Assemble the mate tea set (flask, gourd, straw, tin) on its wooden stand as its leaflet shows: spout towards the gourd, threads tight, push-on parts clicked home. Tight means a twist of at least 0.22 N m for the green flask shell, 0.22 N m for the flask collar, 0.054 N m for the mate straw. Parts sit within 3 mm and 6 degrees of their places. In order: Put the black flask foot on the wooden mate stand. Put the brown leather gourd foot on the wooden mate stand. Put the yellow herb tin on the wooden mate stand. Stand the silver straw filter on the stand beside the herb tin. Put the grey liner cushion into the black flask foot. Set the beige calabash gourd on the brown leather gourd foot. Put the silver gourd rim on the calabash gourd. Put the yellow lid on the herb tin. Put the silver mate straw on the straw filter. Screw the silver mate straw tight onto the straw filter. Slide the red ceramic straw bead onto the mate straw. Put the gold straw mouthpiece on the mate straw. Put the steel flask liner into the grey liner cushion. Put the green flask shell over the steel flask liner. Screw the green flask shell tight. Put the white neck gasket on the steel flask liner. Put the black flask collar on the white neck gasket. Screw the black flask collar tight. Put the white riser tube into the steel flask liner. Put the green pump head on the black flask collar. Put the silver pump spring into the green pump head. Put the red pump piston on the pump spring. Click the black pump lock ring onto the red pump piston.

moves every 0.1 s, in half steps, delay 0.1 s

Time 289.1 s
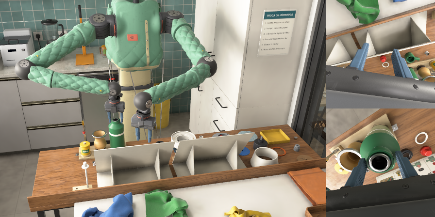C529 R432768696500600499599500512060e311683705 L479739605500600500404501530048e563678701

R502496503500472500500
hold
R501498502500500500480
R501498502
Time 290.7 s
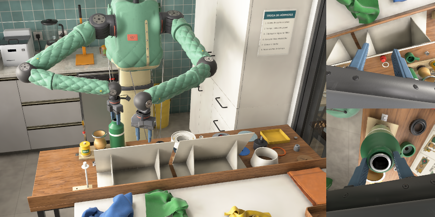C529 R432768696499600500544500410051e310691710 L479739605500600500404500530048e563677701

R502498503499604498500e498520511
R502498503500604500500
R503496500500606500500
R502496503500606500500
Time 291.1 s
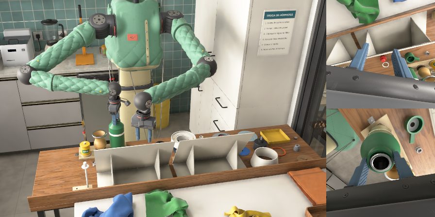C529 R432768696500600500469500405051e309696713 L479739605500600500404500530048e563677701

R502496503499606498500
R502496503499604498500e501520512
R502496503500604500500
R504496502500604500500
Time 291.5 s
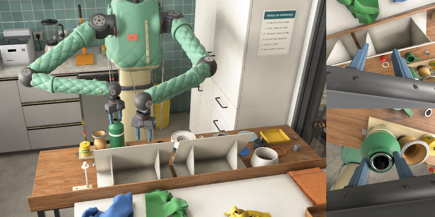C529 R432768696499600500411500455051e309701716 L479739605500600500404501530048e563677701

R502496503499606498500
R501496502499604498500e500524514
R501496502499604498500
R504496502499606498500
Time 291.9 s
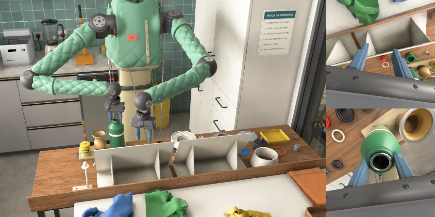C529 R432768696499600500405499530051e309707720 L479739605500600500404500530048e563678701

R502496503499606498500e504526517
R502496503499604498500
R504496502499604498500
R504496502499572498500
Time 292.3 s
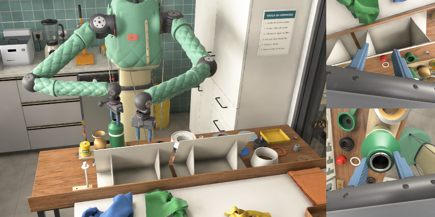C529 R432768696500600501453499588051e310714724 L479739605500600500405500530048e563678701

R502496503497530500500
hold
hold
R500494500499500498510
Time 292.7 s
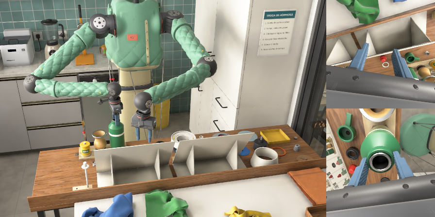C529 R432768697500600500465500594051e310715725 L479739605500600500404500530048e563678701

R501494502499500498509
hold
hold
R501498502498496501500
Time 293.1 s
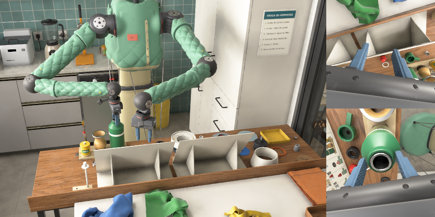C529 R432768696501600500466500594060e310715725 L479739605500600500405501530048e563678701

R501498502498462501500
R502498503500420500500e501474477
R502498503500394500500
R501496502500386500500
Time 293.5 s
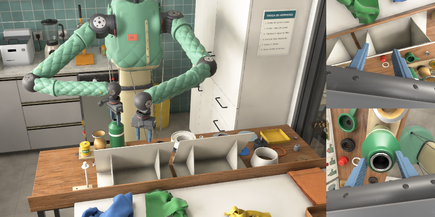C529 R432768696500600500425500566060e309710722 L479739605500600500404500530048e563678701

R502496503500388500500e502468474
R502498503501390502500
R501498502500390500500
R500496503500388500500
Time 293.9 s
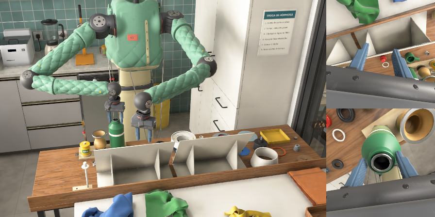C529 R432768696500600500401500489060e309704718 L479739605500600500405501530048e563678701

R501496504500388500500e502470479
R502496503500386500500
R502498503500390500500
R502498503500390500500
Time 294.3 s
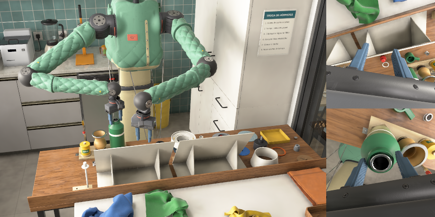C529 R432768696500600500441500419060e309698715 L479739605500600500405501530048e563678701

R501496502498388501500e507472478
R501496502498390501500
R502496503500388500500
R502498503500388500500
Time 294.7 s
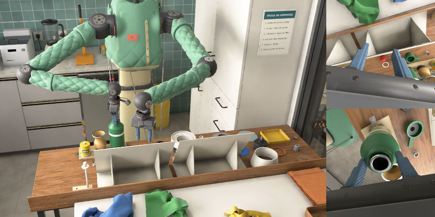C529 R432768696500600500520500402060e309693711 L479739605500600500405501530048e563678701

R501498502500390500500e506474481
R501498502500390500500
R501496504500388500500
R501496504500388500500
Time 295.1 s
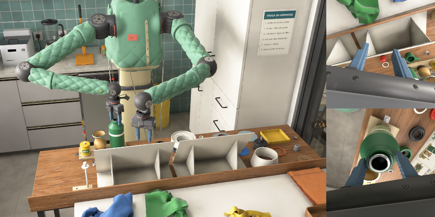C529 R432768696500600500586500448060e310687708 L479739605500600500405501530048e563678701

R502496503498388501500e506472481
R502498503498386501500
R502498503500388500500
R501498502500390500500
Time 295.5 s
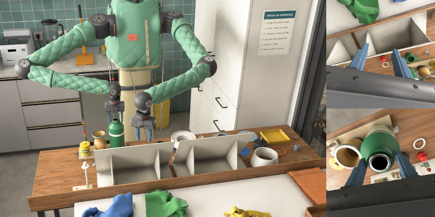C529 R432768696500600500596500528060e311682705 L479739605500600500405500530048e563678701

R501496502500424500500
hold
R502496503500494500500
R502496503500500500480
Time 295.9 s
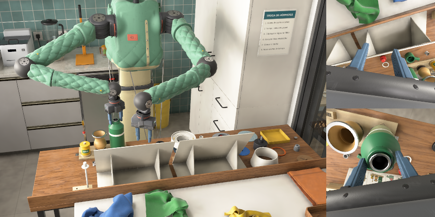C529 R432768696500600500581500559060e311680704 L479739605500600500405501530048e563677701

hold
hold
hold
R501498502500502500500
R501498502500536500500e506504498
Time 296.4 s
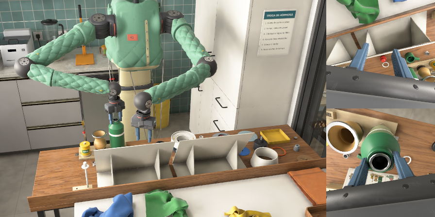C529 R432768696500600500581500558051e311680704 L479739605500600500404500530048e563677701

R502498503498578501500
R502498503498600501500
R501498502500604500500
R501498502500606500500
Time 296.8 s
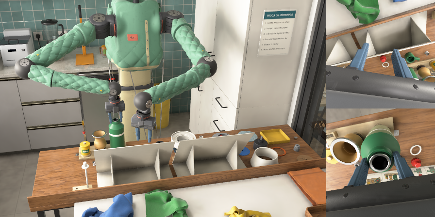C529 R432768696500600500600500505051e310684706 L479739605500600500404500530048e563677701

R502498503500606500500e500520507
R502498503500606500500
R502498503500606500500
R502498503500606500500
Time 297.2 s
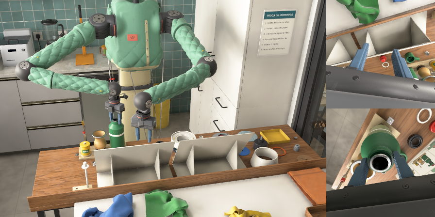C529 R432768696500600500574500433051e310689709 L479739605500600500405501530048e563678701

R502498503500606500500
R502498503499606498500e501522512
R502498503499604498500
R504498502499606498500
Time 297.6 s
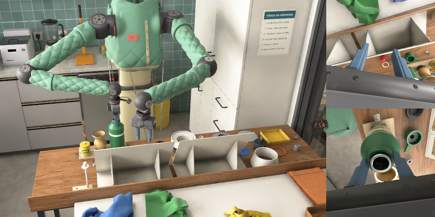C529 R432768696499600500504500400051e309694712 L479739605500600500404500530048e563677701

R503498500499606498500
R503498500499606498500e501522512
R501498502499606498500
R502498503499604498500
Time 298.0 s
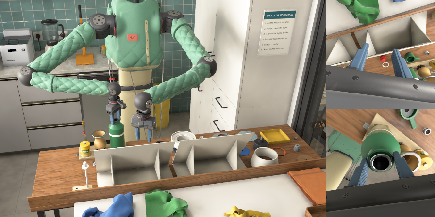C529 R432768696500600500433500426051e309699715 L479739605500600500404500530048e563678701

R502498503500608500500
R504498502500606500500e505526511
R502498503500608500500
R502498503499606498500
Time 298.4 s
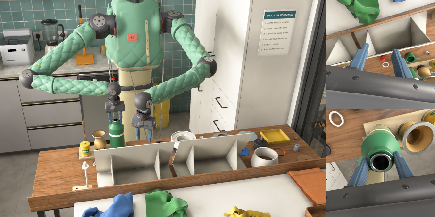C529 R432768696499600500400499496051e309705718 L479739605500600500404500530048e563677701

R502498503499606498500
R501498502499592498500e504522512
R501498502499576498500
R504498502499558498500
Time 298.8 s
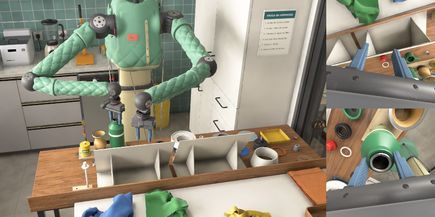C529 R432768696500600500422500563051e309710722 L479739605500600500404501530048e563678701

R504498502499538498500
R504498502499522498500
hold
hold
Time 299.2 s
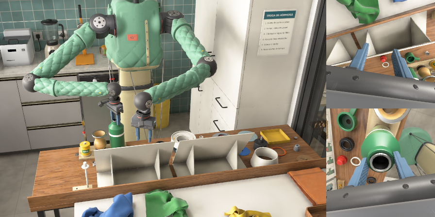C529 R432768696500600500439500579052e310712723 L479739605500600500404500530048e563678701

R501498502498504501510
R501498502498504501509
hold
hold
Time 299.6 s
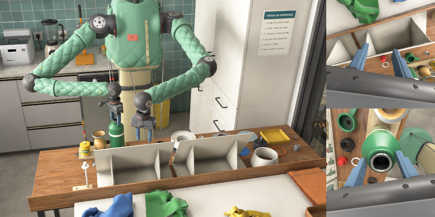C529 R432769696500600500440500580061e310712723 L479739605500600500404500530048e563678701

hold
hold
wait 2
R502472503 L501484519500498500500
R498448501 L500476539500494500500
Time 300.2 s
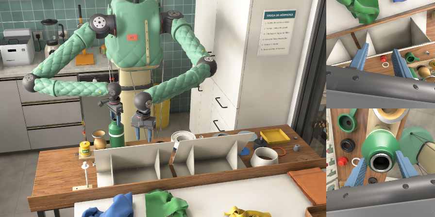C529 R432768696500600500440500580061e310712723 L479739605500600500404501529048e564677701

R479446498 L500494566498490501500
R454460493 L499524589501488502522e534530520
R428476487 L497544597501486502500e534540525
R410486483 L494552597500486500500e531544527
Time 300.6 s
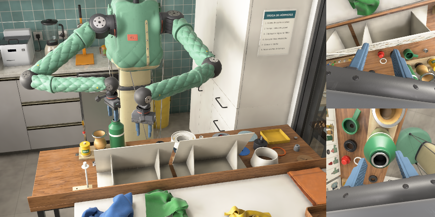C529 R425759695500600500440500580061e301703726 L478741619500600499403500522048e574682706

R399492481502500499500 L495562598502486499500e527550528
R400494479 L496562593503486500500e525548529
R401500481 L497562590501486502500
R402502478 L498562592501486502500
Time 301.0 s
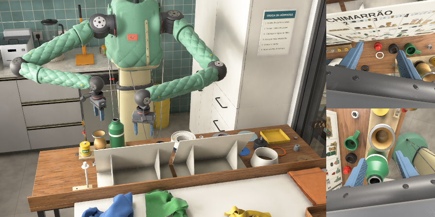C529 R404758690500600500440500580061e286686739 L477754639500600499401500512070e582692714

R403502480 L500562590500486500500
R403502480 L500564590500486500500
R400504479 L499570589501486502500e511548529
R401506481 L497574583501486502500e507546527
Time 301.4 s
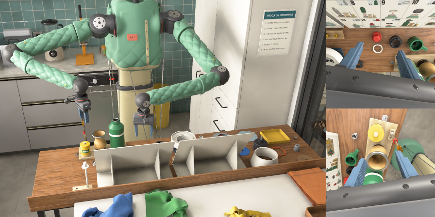C529 R382759685500600500440500580061e277670751 L476768659500600499400500501070e587702721

R407512482 L497578576500486500500
R414516482 L498584570500486500500
R438520487 L500590559500486500500
R461520493 L500596549501486502500e487554526
